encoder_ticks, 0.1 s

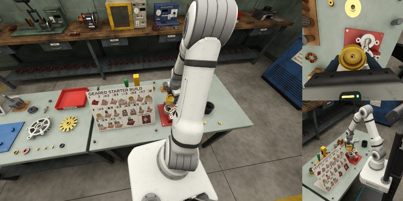R joints 21 25 128 0 27 63, 442 -144 143, 1 0 -100, -99 -11 -1, 79. Torso joints 559. Base. Head -15 53. Camera -5 131 782, 58 -16 -80, -26 -97 0
2283,2329,3501,2047,2354,2763,79,559,0,0,2048,1878,2651

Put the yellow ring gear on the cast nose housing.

2270,2286,3577,2045,2327,2755,69,559,0,0,2048,1879,2651
